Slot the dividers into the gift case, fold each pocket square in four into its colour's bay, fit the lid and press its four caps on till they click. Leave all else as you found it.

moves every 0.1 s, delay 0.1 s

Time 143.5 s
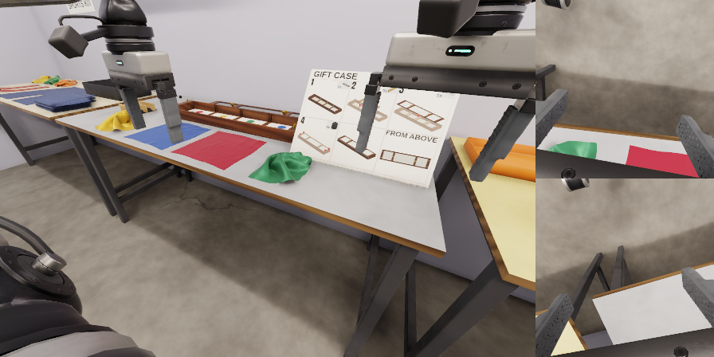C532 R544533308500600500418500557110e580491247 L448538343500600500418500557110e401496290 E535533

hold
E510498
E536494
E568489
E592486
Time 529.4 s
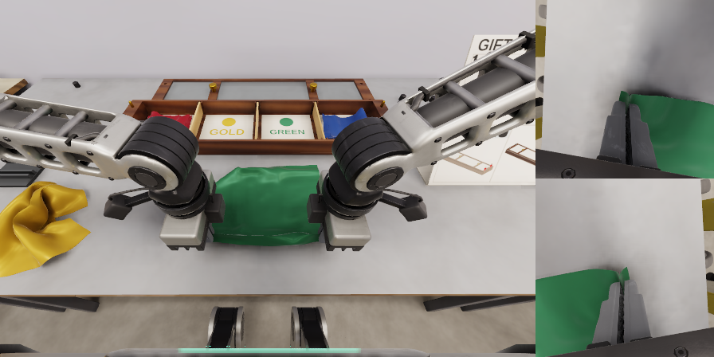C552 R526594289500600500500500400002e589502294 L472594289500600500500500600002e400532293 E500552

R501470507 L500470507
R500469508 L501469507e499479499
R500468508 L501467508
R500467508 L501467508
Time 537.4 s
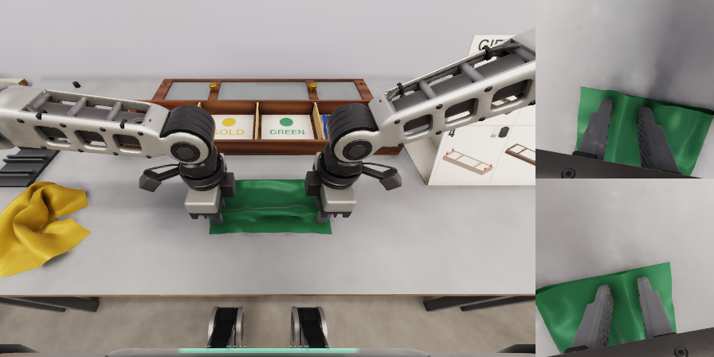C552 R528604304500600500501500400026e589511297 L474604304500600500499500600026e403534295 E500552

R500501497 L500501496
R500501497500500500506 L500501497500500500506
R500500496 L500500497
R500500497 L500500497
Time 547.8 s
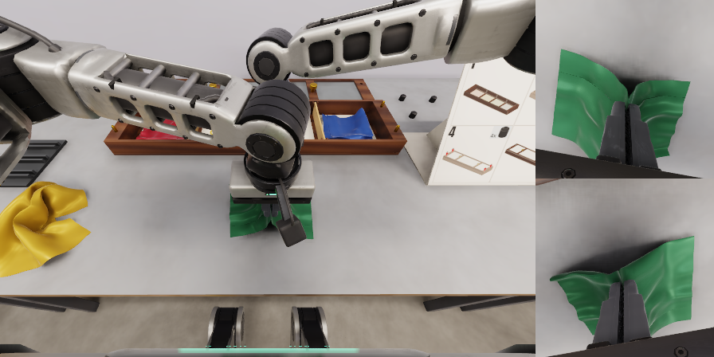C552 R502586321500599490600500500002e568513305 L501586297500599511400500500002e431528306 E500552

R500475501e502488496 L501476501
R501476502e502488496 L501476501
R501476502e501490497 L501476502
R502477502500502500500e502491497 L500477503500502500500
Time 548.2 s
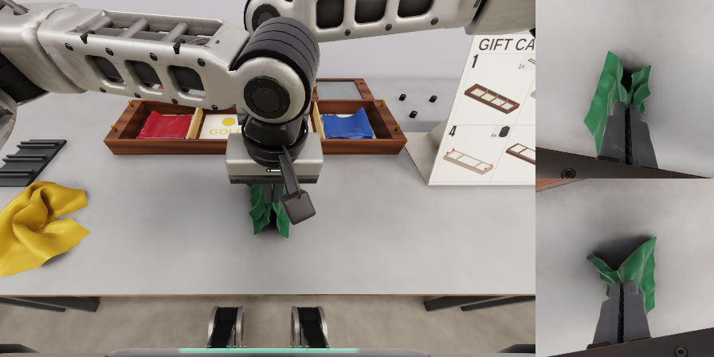C552 R502575322500599490600500500002e569508303 L502575297500599510400500500002e431522306 E500552

R503479502500504500500e503490496 L500479503500504500500
R504481504500505500500e503490496 L500481504500505500500
R506483505500507500500 L499483505500507500500
R507485506500509500500 L499485506500509500500
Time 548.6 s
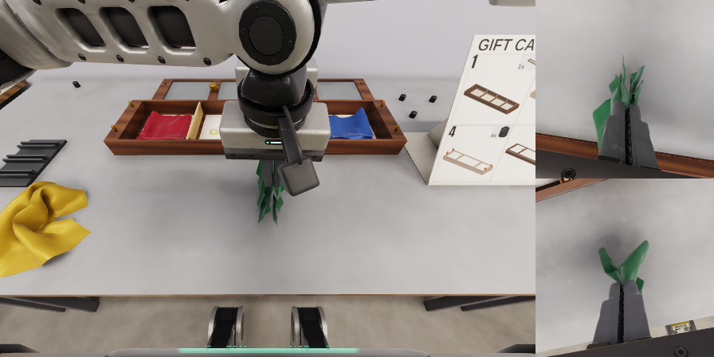C552 R503566323500599490600500494002e571504302 L502566299501599510400500506002e430518305 E500552

R507486506500510500500 L499486507500510500500
R507487506500511500500 L499487508500511500500
R508487506500511500500 L499487508500511500500
R508487506500511500500 L499487508501511500500
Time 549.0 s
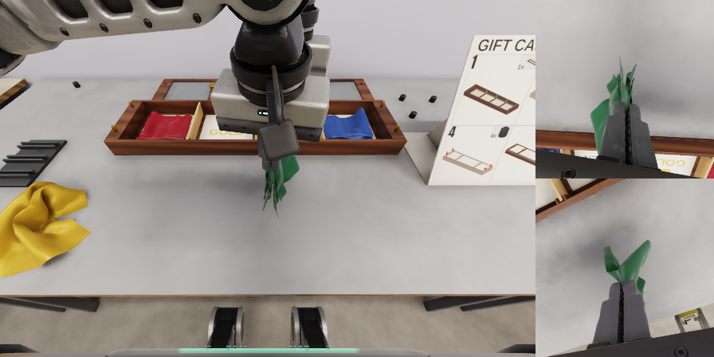C552 R506560326498599490598500478002e573502300 L501560302502600510402500522002e429516304 E500552

R507488505500511500500 L499488508501511500500
R504492503500507500500 L499492505
L499498502500502500500
L500500500
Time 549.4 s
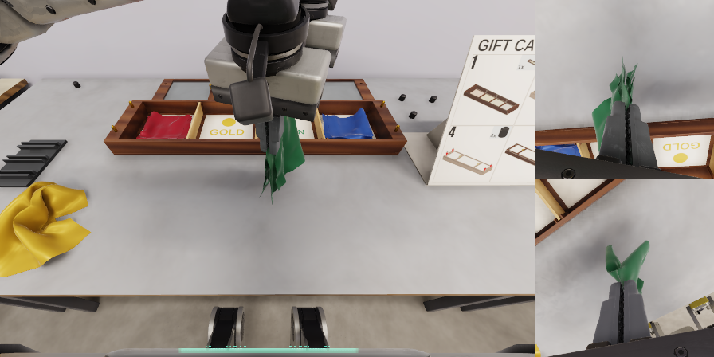C552 R509555327496599490594500466002e575500299 L501555305504599510406500533002e428515304 E500552

hold
hold
hold
R501500501500501500500 L500500502500501500500
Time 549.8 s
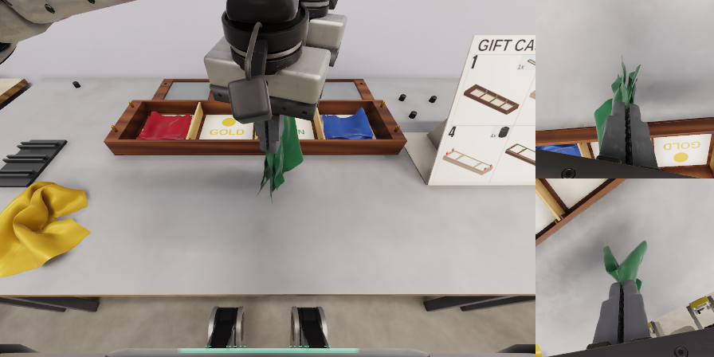C552 R509555327497599490594500466002e575500299 L501555305504599510406500534002e428515304 E500552

R505499506501507500500e503496497 L500500508501507500500
R510499511502514500500e507495495 L499501515502514501500
R512498512503517501500e509496495 L499501518503517501500
R512497511503517501500 L499500519503517500500
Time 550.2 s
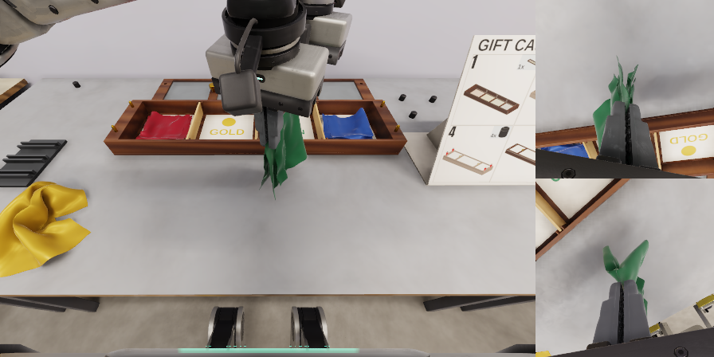C552 R512555331495600493588501453002e577499297 L500555309504599511412499547002e427516304 E500552

R511497511503517500500 L499499519503517500500
R510498511503517500500 L500499520503517501500
R510498511503517501500 L500499520503517501500
R511498510503517502500 L500499521504517502500
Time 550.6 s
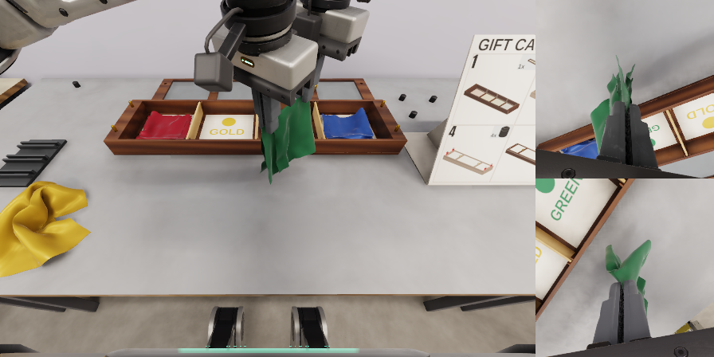C552 R517554336493600499573505432002e581498296 L500555318507599514427496568002e426518304 E500552

R510498510503517502500e508495494 L500499521504516502500
R509498511504516502500 L501499521504516502500
R508498511504515502500 L501499523504516502500
R508499512505515502500 L501499524505516502500
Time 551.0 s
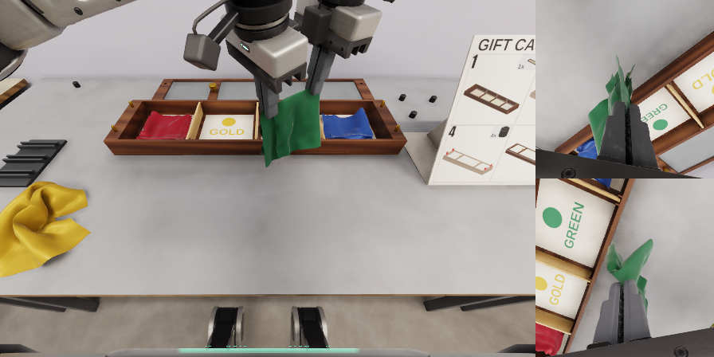C552 R521553340491599507554511416002e584497294 L500555327508598518446490584002e427519304 E500552

R507499514506514502500 L502500525506514502500
R505499516507513502500 L501500526507513502500
R505500518508512502500 L501500527508512502500
R504500519508512503500e501496497 L501499529509512503500e503496500
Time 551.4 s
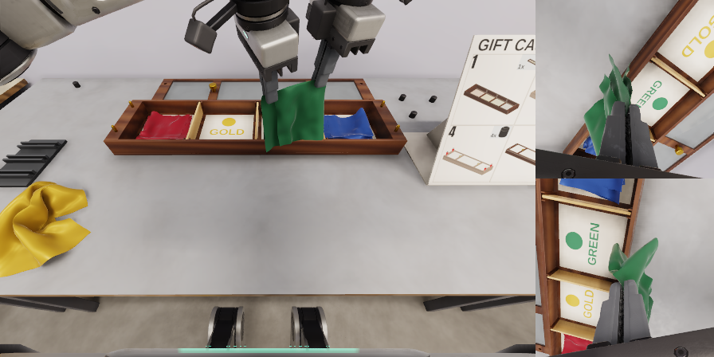C552 R523553347490598518535520408002e586496293 L501555339510596525466480592002e429519305 E500552

R504500520509511504500 L501499529509511503500
R504500520509511503500 L501499529510511503500
R503501520509511503500 L501500529510511504500
R502502521509510504500 L501499530509510504500
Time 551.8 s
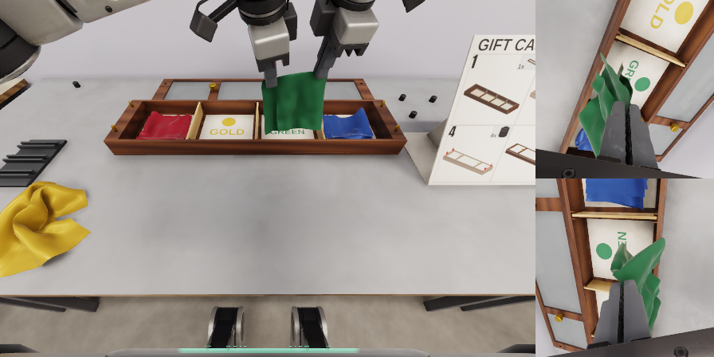C552 R525553356490594532517534407002e586496292 L501554352510593536483466592002e431518305 E500552

R502502522509508504500 L502499530509508504500
R502502524509507503500 L501501529509507503500
R502503525509505503500e495502504 L501502529509505502500
R501504527509504502500 L500502530509503502500
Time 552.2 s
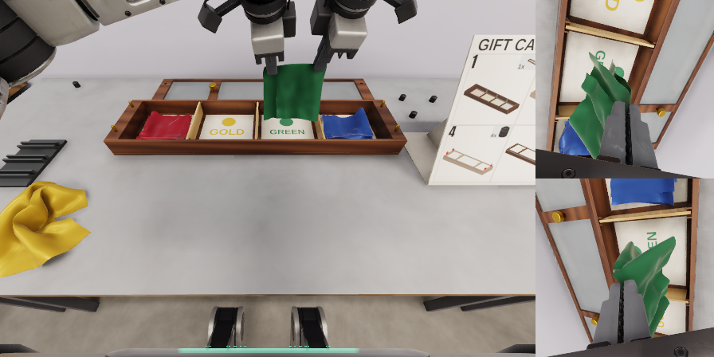C552 R526554366489588546504546411002e585497293 L502554365510588547496453588002e434519306 E500552

R500504529509502501500 L500503531509502501500
R500505530508501501500 L500505531508501501500
R500505531508500501500 L500505531508500500500
R500505531509500500500 L500504531509500500500e511503502
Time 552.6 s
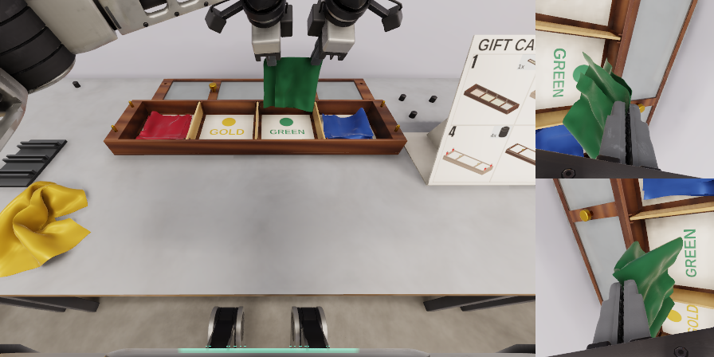C552 R526556379489582557500557418002e581501297 L502556379510582557499443582002e438522307 E500552

R500505531509500500500 L500505531509500500500e511503501
R500504528508500500500 L500504528508500500500
R501502517505500500500 L500503517
R500501505
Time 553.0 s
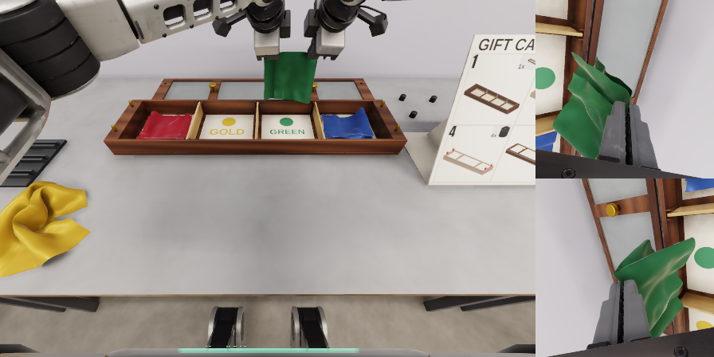C552 R526558391489575566500566425002e577505300 L502558391510575566500434575002e443523307 E500552

R500499500 L500499500
R500500500e498497500
hold
hold
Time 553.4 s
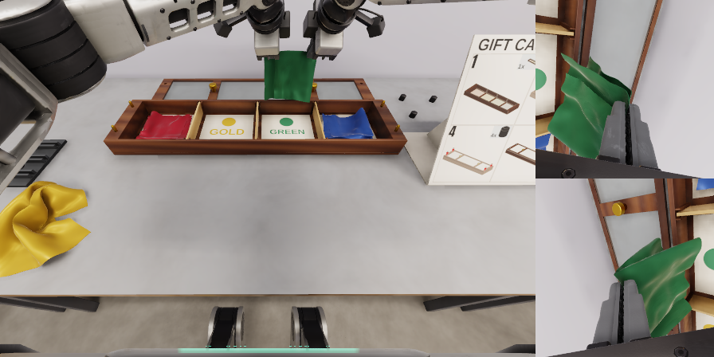C552 R526558392489574566500567426002e577505300 L502558392510574566500433575002e443523307 E500552

hold
hold
hold
hold
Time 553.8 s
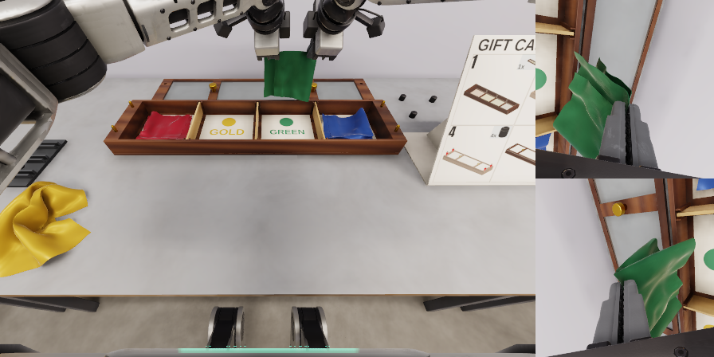C552 R526558392489574566500567426002e577505300 L502558392510574566500434575002e443523307 E500552

hold
hold
hold
hold
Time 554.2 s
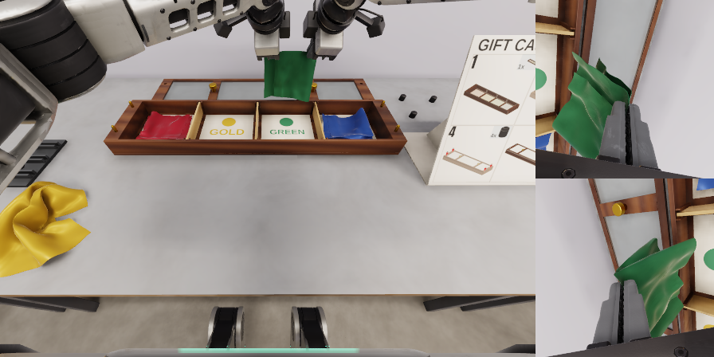C552 R526558392489574566500567426002e577505300 L502558391510574566500434575002e443523307 E500552

hold
hold
hold
hold
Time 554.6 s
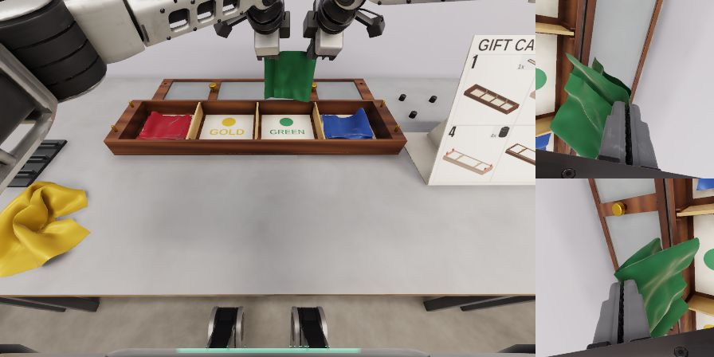C552 R526558392489574566500567426002e577505300 L502558392510574566499434575002e443523307 E500552

hold
hold
hold
hold
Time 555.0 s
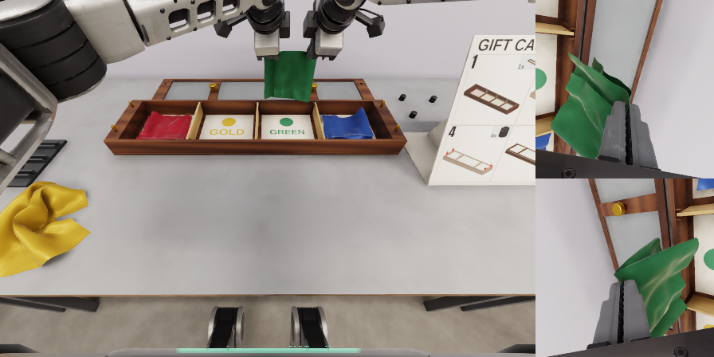C552 R526558392489574566500567426002e577505300 L502558392510574566499434575002e443523307 E500552

hold
hold
hold
hold
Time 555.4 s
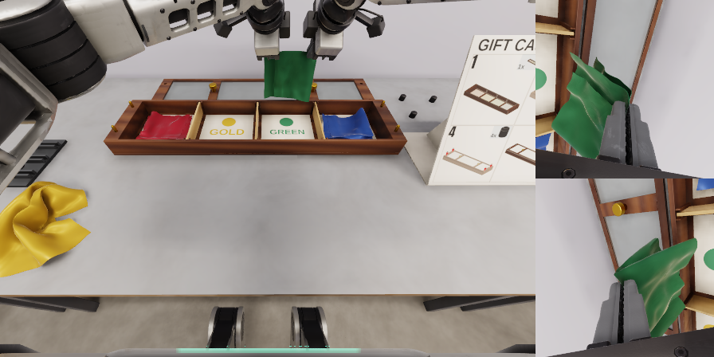C552 R526558392489574566500567426002e577505300 L502558392510574566499434575002e443523307 E500552

hold
hold
hold
R500501494499500500500 L500502495499500500500
R500503489497500500500 L500504489498500500500
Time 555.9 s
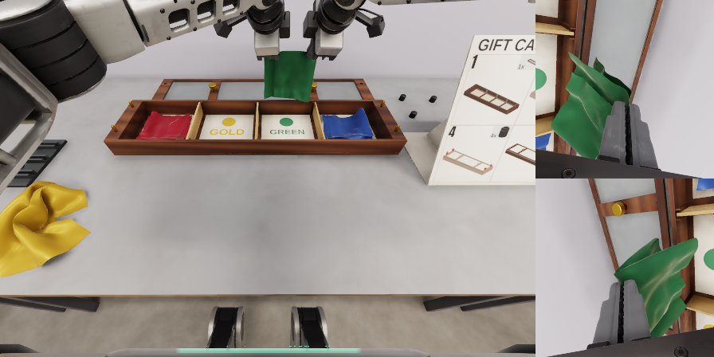C552 R526559391489574566500566425002e577505300 L502559391510575566499434575002e443523307 E500552

R501504487497500500500 L500504487497500500500
R501506488497500500500 L500506488496500500500
R500514494497500500500 L500513494497500500500
R500520501497500500500 L500520501498500500500
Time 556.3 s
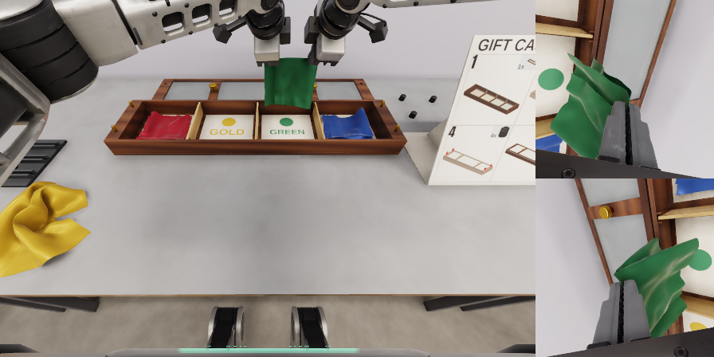C552 R526562386489577562500563422002e579505300 L502562386510577562499437578002e440525307 E500552

R500519507 L500519507498500500500
R500513509 L500513509
R500510510 L500510510
R500510509 L500511509
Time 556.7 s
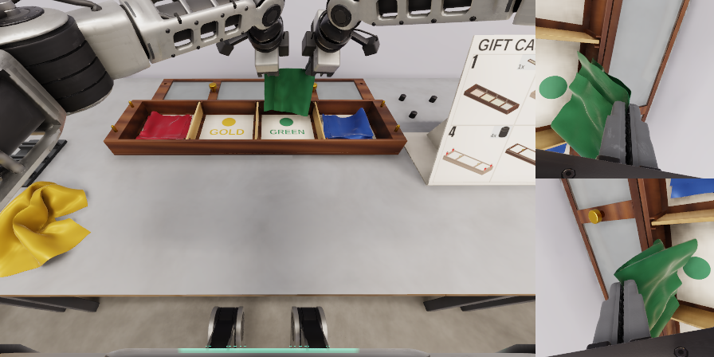C552 R526569390489578561500561421002e577510302 L502569390510579561499439579002e444528307 E500552

R500511504e495502502 L500511504
R500512498e498500501 L500511497
R500508493499500500500 L500509493500500500500
R501505490498500500500 L500505490498500500500
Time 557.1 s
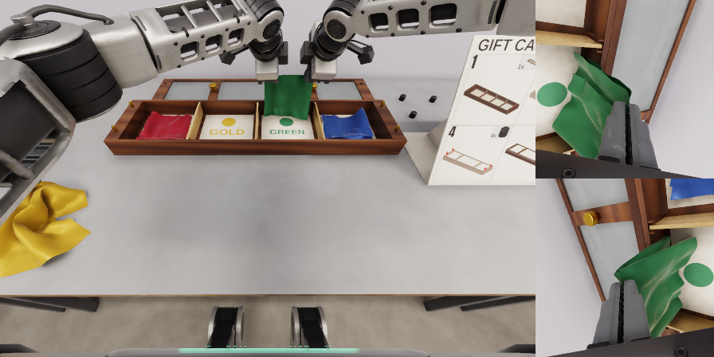C552 R526573390489579561500561421002e576511302 L502573389510579561499439579002e443531307 E500552

R500503488498500500500 L500503489
R500503488497500500500 L500503488498500500500
R500505487497500500500 L500505486497500500500
R500506484497500500500 L500507484496500500500
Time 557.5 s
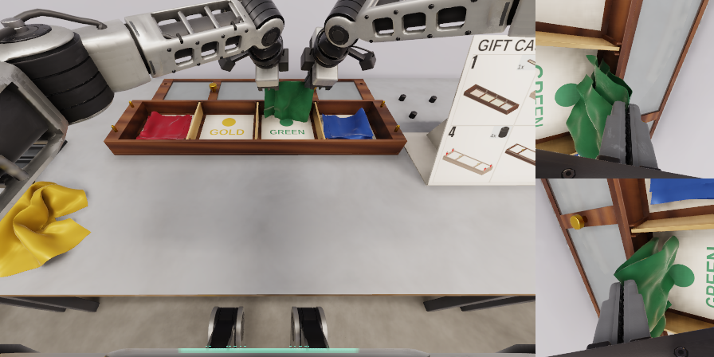C552 R526575384489581558500558419002e579510301 L502575384510581558499442581002e440531307 E500552

R500507483497500500500 L500507483496500500500
R500508483496500500500 L500508483496500500500e492500499
R500511483496500500500 L500511484496500500500e493501499
R500513483495500500500 L500513484496500500500e493502499
